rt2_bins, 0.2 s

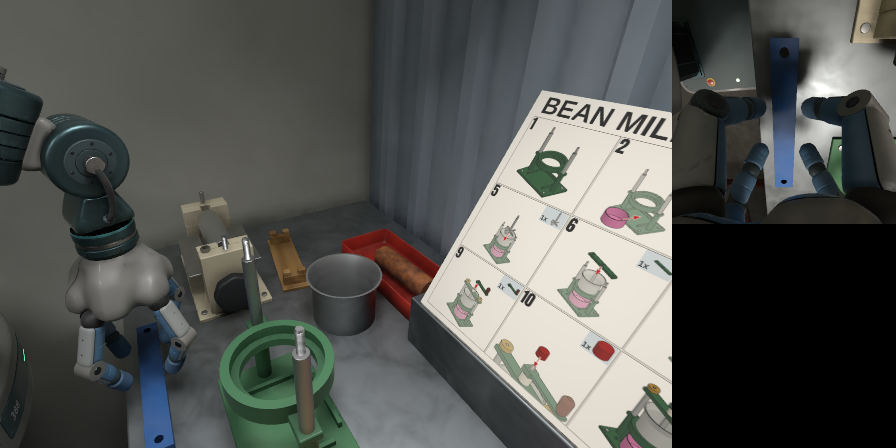R 342 -92 54, 0 0 -100, 65 -76 0, 59, tips 0 -39 157, 38 0 158, 0 39 157, -39 0 157. Base. Camera 366 -527 431, 45 75 -48, 85 -52 -2

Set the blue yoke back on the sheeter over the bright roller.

0 128 128 114 128 128 128 162 128 128 128 129 128 128 128 128 128 128 128 128 128 128 128
